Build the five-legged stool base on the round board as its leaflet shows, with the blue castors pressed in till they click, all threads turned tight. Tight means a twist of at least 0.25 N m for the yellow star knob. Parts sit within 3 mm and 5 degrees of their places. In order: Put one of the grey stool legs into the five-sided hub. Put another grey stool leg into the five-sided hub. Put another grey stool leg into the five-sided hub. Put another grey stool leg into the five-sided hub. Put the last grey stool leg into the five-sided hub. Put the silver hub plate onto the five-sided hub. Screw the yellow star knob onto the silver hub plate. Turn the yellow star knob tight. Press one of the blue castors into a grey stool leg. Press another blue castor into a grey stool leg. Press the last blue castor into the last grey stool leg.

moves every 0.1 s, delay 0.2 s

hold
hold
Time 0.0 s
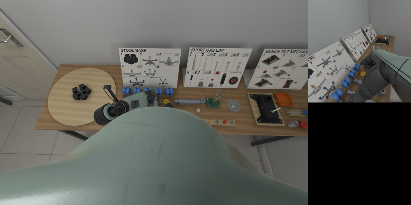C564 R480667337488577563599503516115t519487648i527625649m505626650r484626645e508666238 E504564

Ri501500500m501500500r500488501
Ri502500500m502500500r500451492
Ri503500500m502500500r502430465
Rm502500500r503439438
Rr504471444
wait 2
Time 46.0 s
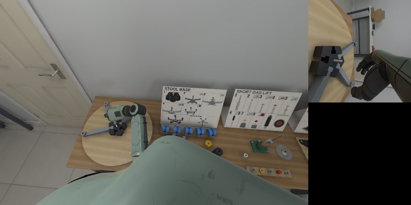C554 R439703369474571566407499464051t519521648i530591650m508591650r486548579e488667261 E439554

hold
B497500500
B489500500
B477500500
B466500500
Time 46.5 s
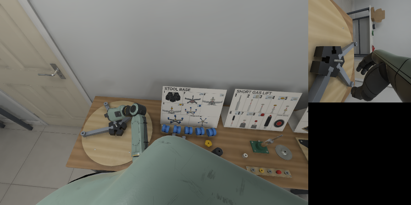C554 R440704369474571566407499464051t519521648i530591650m508591650r486548580e490667261 E439554

B456500501
B449500501
B446500500
B446500500
B447500500
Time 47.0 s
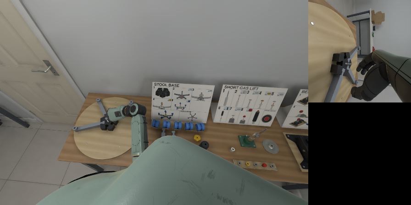C554 R439703369474571566407499464051t519521648i530591650m508591650r486548580e488667261 E439554

B452500501
B460500501
B470500500
B481500500
hold
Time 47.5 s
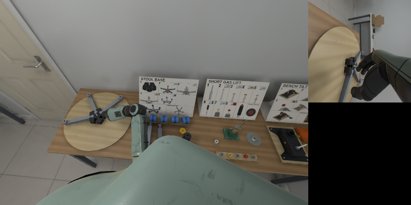C554 R439703370474571566407499464051t519521648i530591650m508591650r486548580e487667262 E439554

hold
hold
hold
hold
hold
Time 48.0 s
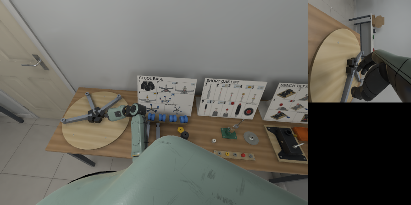C554 R439704369474571566407499464051t519521648i530591650m508591650r486548580e489667261 E439554

hold
hold
R500501500
R500505500e500505500
R500512500e500513500
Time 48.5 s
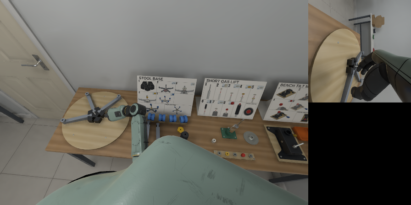C554 R439704369474571566407499464051t519521648i530591650m508591650r486548580e489667261 E439554

R500520500e500519500
R500525500e500521499
R500524500e500521499
R500522499e500521500
R500521499e500521500
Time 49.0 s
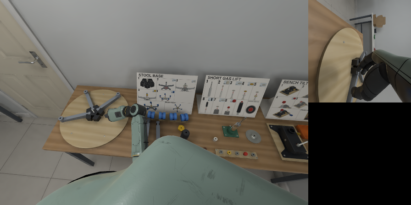C554 R439705369474571566407499464051t519521648i530591650m508591650r486548580e489667261 E439554

R500520500e500521500
R500517500e500520500
R500511500e500517501
hold
hold
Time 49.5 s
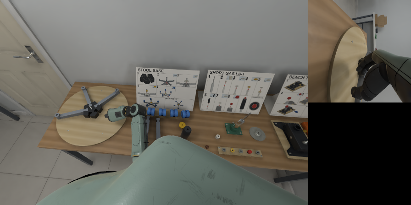C554 R439704369474571566407499464051t519521648i530591650m508591650r486548580e489667261 E439554

hold
hold
hold
R506500497500502500500
R513499492501504500500
R523499485502507501500
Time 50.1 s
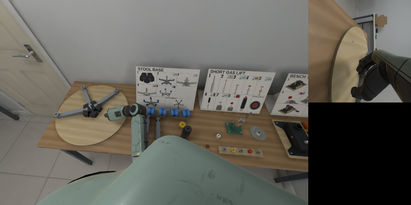C554 R439703369474571566407499464051t519521648i530591650m508591650r486548580e489667260 E439554

R532498480503509501500
R538498477503511500500
R540498476503512500500
R541499475503512500500
R541499475503512500500
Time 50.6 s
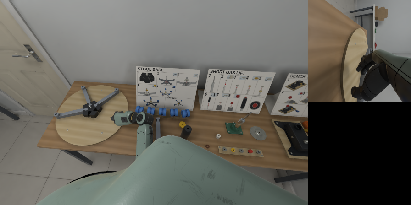C554 R456702360484568572402499479051t519521648i530591650m508591650r486548580e491670241 E439554

R541499476503513500500
R540499476503513499500
R538499477503512499500
R536498480503511499500
R527499485502508499500
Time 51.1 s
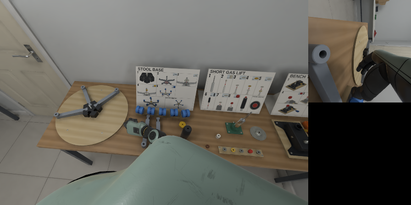C554 R479701346501564577400499502051t519521648i530591650m508591650r486548580e486669220 E439554

R517500490501505499500
R508500496500503499500
hold
R500501500
hold
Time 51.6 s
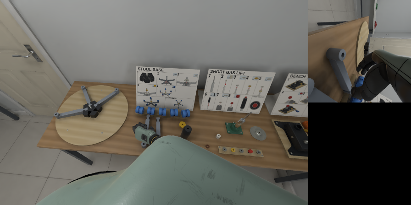C554 R489701340509561578401500512051t519521648i530591650m508591650r486548580e482668215 E439554

hold
hold
R500510503t500503500i500496500m500496500
R501520507t500504500i500494500m500495500
R501523509t500504500i500494500m500495500
R501522509t500504500i500494500m500495500
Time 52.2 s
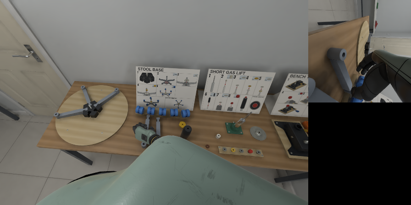C554 R489704341510562578401500512048t519522648i530589650m508589650r486548580e483668216 E439554

R501519507t500503500i500494500m500495500
R501516505t500503500i500494500m500495500
R500509503t500503500i500494500m500495500
Rt500504500i500494500m500495500
Rt500504500i501494500m500495500
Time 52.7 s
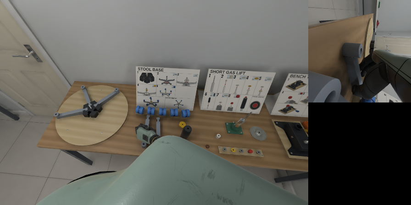C554 R490714345510561578401500512034t519527648i530579650m508581650r486548580e484669220 E439554

Rt500504500i501493499m500495500
Rt500504500i500498499m500495500
Rt500504500i500500499m500495500
Rt500501500i500498500m500499500
Rt501511497i499491498m500495497r500500498
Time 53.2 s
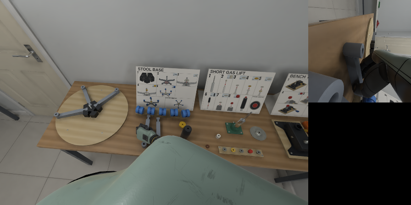C554 R490714345510561578401500512024t519532649i531575650m508574650r486548580e484669220 E439554

Rt502523493i498486496m499489495r500500496
Rt503531489i498483494m499485493
R501500499r500500496
R500494497t504531490i498483494r500500497
R498487495500500500500m499485494r500500497
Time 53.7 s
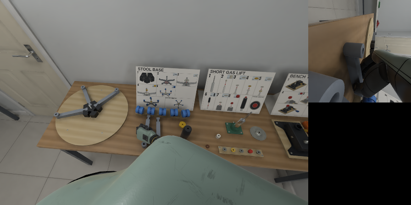C554 R490714345510561578401500512020t519534648i531573650m508573650r487548576e484669220 E439554

R495476492m499485493r500501497
R489468490t502524492i497486495m499488495r500501497
R478467494r500501497
R467470500500499500500t503528491i497484495m499487494r500501497
R460476506t503531489i497483494m499485493r500501497
